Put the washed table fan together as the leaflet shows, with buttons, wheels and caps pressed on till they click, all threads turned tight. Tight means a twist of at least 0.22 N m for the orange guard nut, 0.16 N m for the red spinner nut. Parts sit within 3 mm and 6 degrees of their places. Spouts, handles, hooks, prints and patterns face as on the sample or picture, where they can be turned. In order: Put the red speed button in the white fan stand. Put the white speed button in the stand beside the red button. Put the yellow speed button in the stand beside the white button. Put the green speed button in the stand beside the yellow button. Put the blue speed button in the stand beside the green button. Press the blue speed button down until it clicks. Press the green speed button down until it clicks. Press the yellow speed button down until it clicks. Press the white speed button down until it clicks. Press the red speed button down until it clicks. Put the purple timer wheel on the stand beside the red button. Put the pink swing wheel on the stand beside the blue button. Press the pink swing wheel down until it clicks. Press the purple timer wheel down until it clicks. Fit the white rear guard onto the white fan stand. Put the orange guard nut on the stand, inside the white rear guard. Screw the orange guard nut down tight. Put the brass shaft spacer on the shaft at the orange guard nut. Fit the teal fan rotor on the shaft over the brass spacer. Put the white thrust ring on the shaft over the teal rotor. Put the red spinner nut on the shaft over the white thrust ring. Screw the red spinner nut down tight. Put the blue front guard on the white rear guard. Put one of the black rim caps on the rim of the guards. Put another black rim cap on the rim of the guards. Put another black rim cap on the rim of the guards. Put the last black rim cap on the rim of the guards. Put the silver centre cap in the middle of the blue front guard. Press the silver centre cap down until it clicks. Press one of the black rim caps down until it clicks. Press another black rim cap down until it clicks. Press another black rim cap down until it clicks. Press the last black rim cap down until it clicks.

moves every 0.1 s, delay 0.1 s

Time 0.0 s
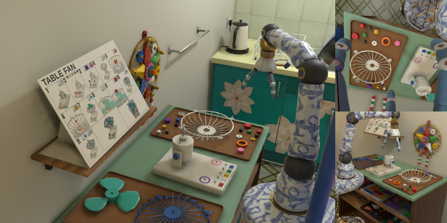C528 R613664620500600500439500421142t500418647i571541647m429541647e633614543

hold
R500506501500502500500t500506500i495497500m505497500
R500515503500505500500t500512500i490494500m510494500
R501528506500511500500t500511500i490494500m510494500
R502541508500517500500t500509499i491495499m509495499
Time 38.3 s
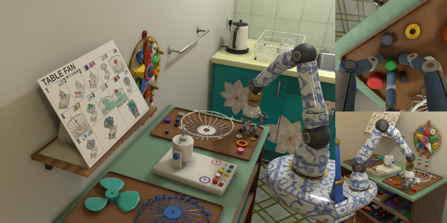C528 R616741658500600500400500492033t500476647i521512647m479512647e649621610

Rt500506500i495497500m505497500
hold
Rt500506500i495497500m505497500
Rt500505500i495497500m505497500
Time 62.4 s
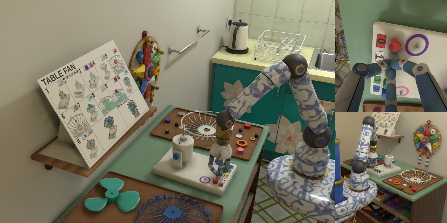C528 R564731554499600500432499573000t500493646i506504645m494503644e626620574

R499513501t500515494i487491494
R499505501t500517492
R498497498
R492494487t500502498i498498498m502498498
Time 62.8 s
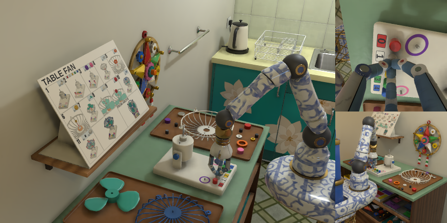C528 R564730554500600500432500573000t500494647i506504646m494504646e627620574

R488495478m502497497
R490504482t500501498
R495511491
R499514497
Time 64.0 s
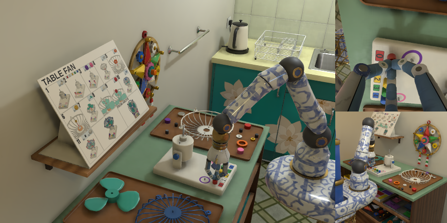C528 R560731547500600500432499573000t500494645i505504645m492505646e623622571

R500475516500502502500t500497500i502502500m499501500
R502463534501503504500t500493500i505503500m495503500
R501467549501504506500t500488500i510505500m490505500
R499476557502505506500t500483501i515508501m486508500
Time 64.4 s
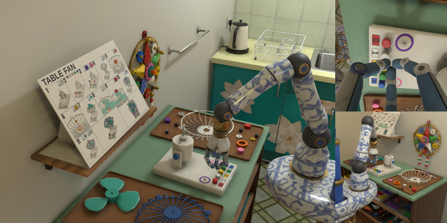C528 R560720556496600501434496575008t500489646i509507645m490507646e630619573

R496483562502506507500t500482501i517509502m484509501
R494488562502506507500i512506501m489506501
R492492563502506508500
R490495563502506508500
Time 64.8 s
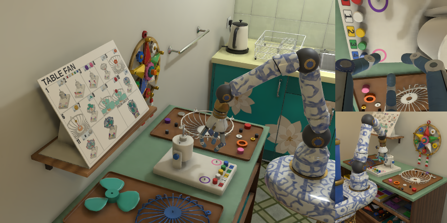C528 R557713583485599503442489581045t500469647i526515647m474515647e639615578

R489497562502507509500
R487499562502507509500
R486501562502507510500
R484502562501507510500
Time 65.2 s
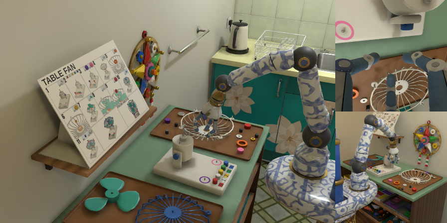C528 R551712609473596507452481586047t500468647i527516647m473516647e638616584

R483504561501506510500
R481506560501506510500
R479508559501506510500
R478509558501506510500
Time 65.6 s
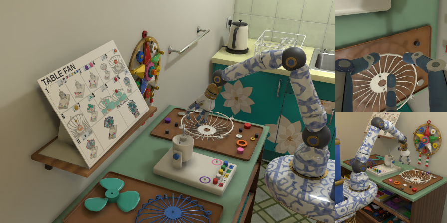C528 R542714635461591510463475589047t500468647i527516647m473516647e632620594

R476510557500506510500
R475512557500506510500
R473515556500505509500
R471517554500505509500
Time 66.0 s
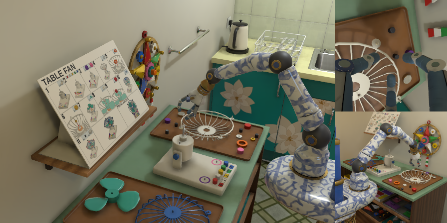C528 R531718660450586513475471592047t500468647i527516647m473516647e625629608

R469520549500504508500
R470522542500504507500
R475521527500502505500
R482517514500501503500
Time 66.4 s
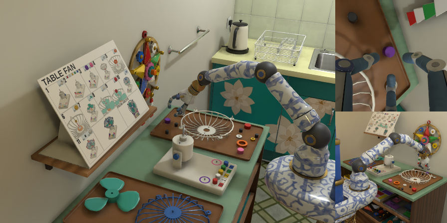C528 R518726680443581515483470594047t500468647i527516647m473516647e616646623

R490510504
hold
hold
hold
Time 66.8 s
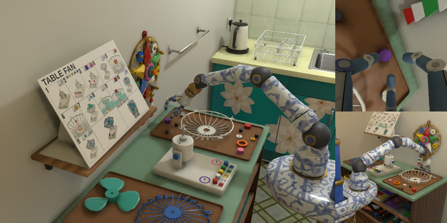C528 R515730682442580515484470594047t500468647i527516647m473516647e612653626

hold
hold
R495506500
R491513500
R489517500
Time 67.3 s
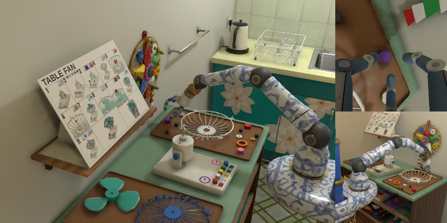C528 R513731682442580515484470594047t500468647i527516647m473516647e611654626

R489516501
R491514502
R492511502
hold
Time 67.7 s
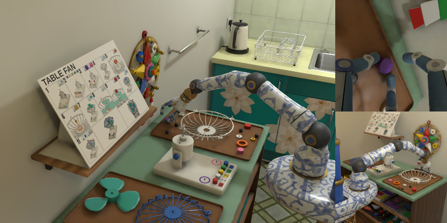C528 R509738682442580515484470594047t500468647i527516647m473516647e607661627

R499502500
hold
R500500500
Rt500502501m502499501
hold
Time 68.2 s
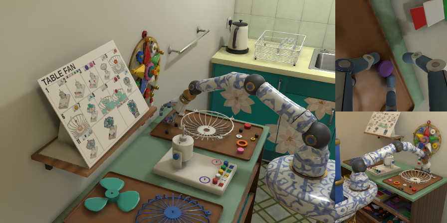C528 R508739682442580516484470594047t500468647i527516647m473516647e606663627

Rt500502501
Rt500503500m502498500
Rt500504500m503498500
Rt500504500
Rt500504500m503498500
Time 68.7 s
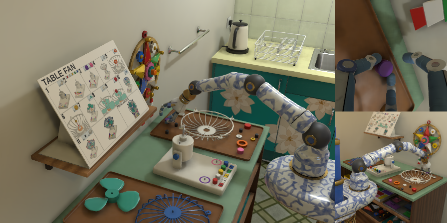C528 R508739682442580516484470594042t500472647i527516647m476514648e606663627

Rt500504500m503498500
Rt500505499m504498499
Rt500506499
Rt500507498
Rt500507498
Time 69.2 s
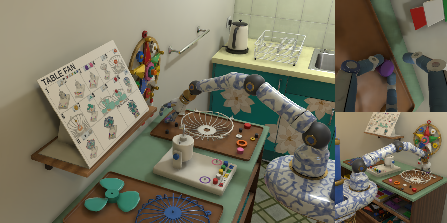C528 R508739682442580516484470594039t500477648i527516647m478515648e606663627

Rt500508497
R501498500t500508497
R503490499
R506481497
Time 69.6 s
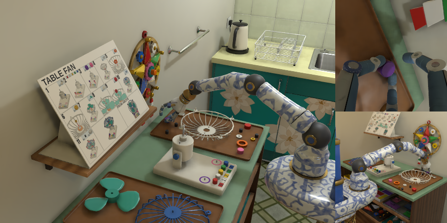C528 R508739682442580516484470594038t500480647i527516647m477517649e607663627

R509473490
R511468481499500498500
R513465467498500495500
R515464456497500491500e510461469
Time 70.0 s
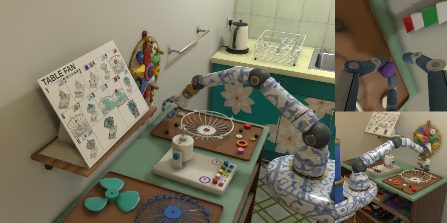C528 R512728678442580515484470594037t500481647i527516647m476517649e610653623

R515465450497500488500
R514468448496500486500
R514472446495500484500
R514474445495500483500
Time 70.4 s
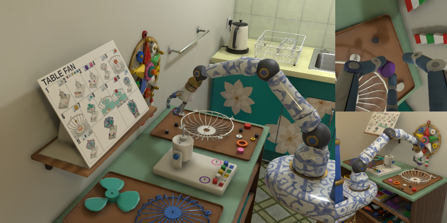C528 R519714658455589512480477595037t500481647i527516647m476517649e614638609

R514477443495500484500
R514480443496500486500
R514482441496500488500
R514484440497500492500
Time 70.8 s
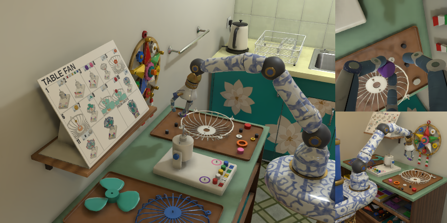C528 R526704634475597507476487596037t500481646i527516647m476517649e615631596

R514487439
R515490438500500500500
R515495439501500505500
R516498437502500509500
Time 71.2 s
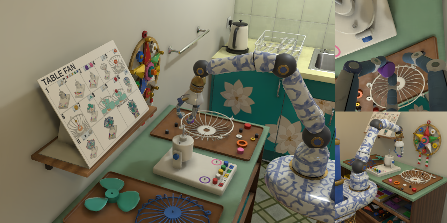C528 R533699609481598505475490596037t500481646i527516647m476517649e623623585

R516501438503499512500
R515506439504498514500
R515512440504497515500
R515518441504496515500
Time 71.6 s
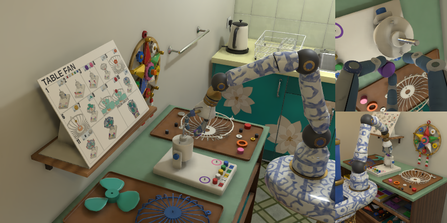C528 R540700582464593510477481595037t500481646i527516647m476517649e640615575

R514525444503496514500
R512533448502495512500
R509540460501496508500
R507543472500497505500
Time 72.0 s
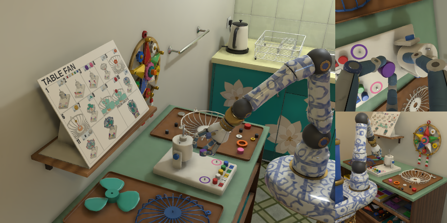C528 R546710559445583512476471593037t500481646i527516647m476517649e646614570

R504535485500498503500
R502525494
R500513499499499500500
hold
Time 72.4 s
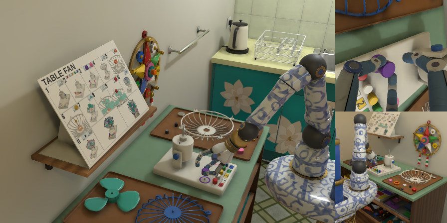C528 R548725551440580510475469592037t500481646i527516647m476517649e639616562

R500500501500500500500
hold
hold
hold
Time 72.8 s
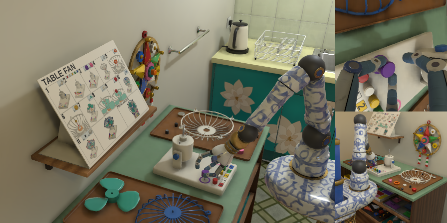C528 R548726551440580509474470592037t500481646i527516647m476517649e638617562

hold
R500499501
R499499501
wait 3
R501503499504500499500
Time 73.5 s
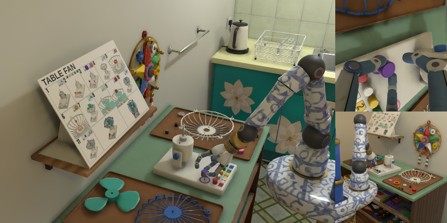C528 R548726551440580509474470592037t500481646i527516647m476517649e638617562

R501507497507500498500
R500509497507500497500
R499508498505500498500
R500508500503500499500
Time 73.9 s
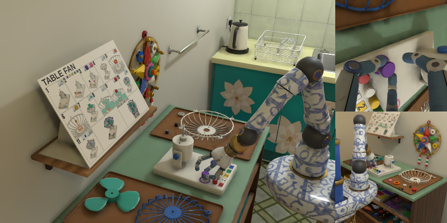C528 R548729550442580515473464589037t500481646i527516647m476517649e635618560

R501508500
R500505500
hold
hold
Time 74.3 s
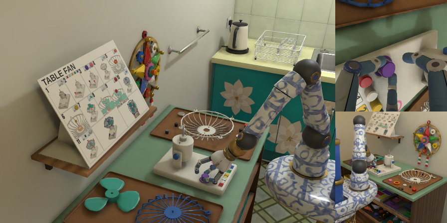C528 R548732550443580517473461588037t500481646i527516647m476517649e633619557

hold
Rt500499500m502497499
Rt500499500m501500500
Ri501501500m499501500
Rt500499500i502501500m498501500
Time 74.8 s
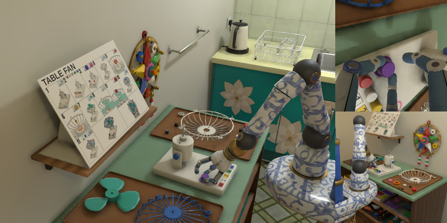C528 R548732550443580517473462588039t500480647i527516647m476517649e633619557

Rt500498500i503502500m497501500
Rt500497500i503502500m497501500
Rt500488500i507504500m495501499
Rt500488500m496500498
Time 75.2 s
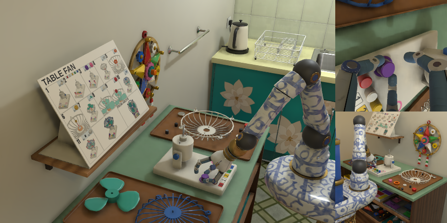C528 R548732550443580517473462588044t500478647i530518647m473519649e633619557

Ri503501500m497499498
Ri500499500m499499499
Ri498498500
Ri496498500m500499500
R501497500i496498500
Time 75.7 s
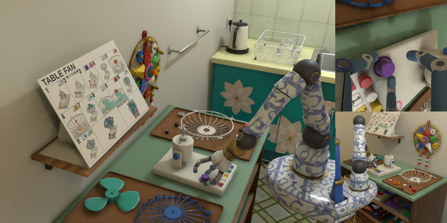C528 R548732550443580517473462588057t500466647i534519647m470518647e633619557

R503492499m501499500
R504488499
R504487499
R503491499
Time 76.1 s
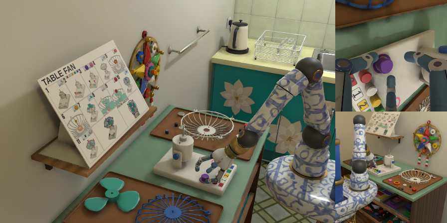C528 R549728550443580517473462588053t500466647i530517647m470517647e635618559

hold
hold
hold
R506498512497502497500t500504500i496498500m504498500
R512497524494505492500t500504499i495497499m505497499
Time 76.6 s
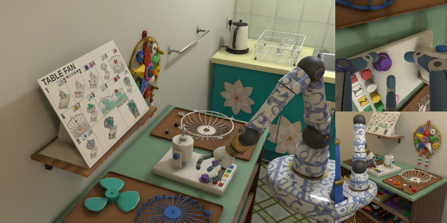C528 R550726550443580517473462588053t500466647i530517647m470517647e637617560

R514493534490507487500t500502500i498499500m502499500
R513491538488509483500t500502499i498499499m502499499
R513488543486511480500t500501500i499500500m501500500
R515485550485514476500t500503499i497498499m504498499
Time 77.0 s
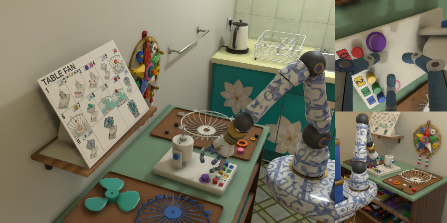C528 R556724563460591512476477594045t500469646i527515646m474515646e641615570

R518483554485515476500t500505499i493496498m508495498
R521484556487515478500t500500501i500500501m499500501
R528487557491513482500t500498501
R535493555495508489500m495503501
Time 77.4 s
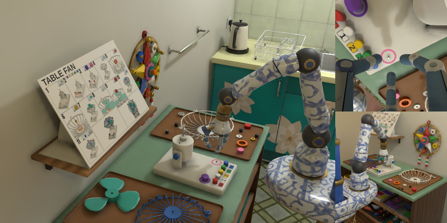C528 R563718584492600497493502600036t500473646i522513645m479512645e639616579

R542500550497504495500
R548508544498501497500
R551516537499500498500
R549523528
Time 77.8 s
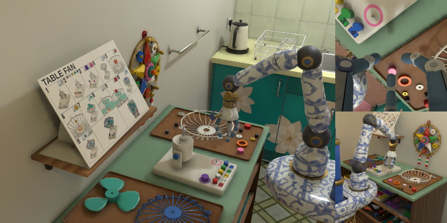C528 R580718606502600491501509600044t500470647i525515647m474515647e643615583

R541525519500500499500
R525524509
R512519503
hold
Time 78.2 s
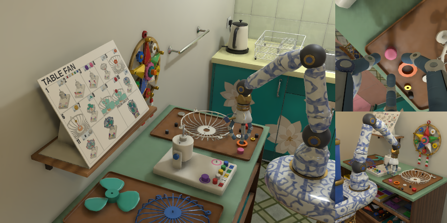C528 R596728615502599490501510599044t500470647i525515647m474515647e646614585

R501502500
hold
hold
R499508499
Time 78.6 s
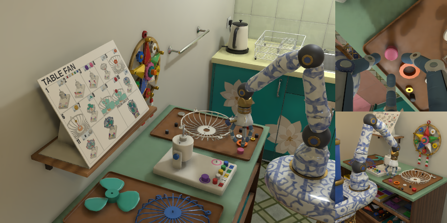C528 R597730615503599490501510600044t500470647i525515647m474515647e646614586

R499515498
R499519498
R500519498e490504510
R501516498
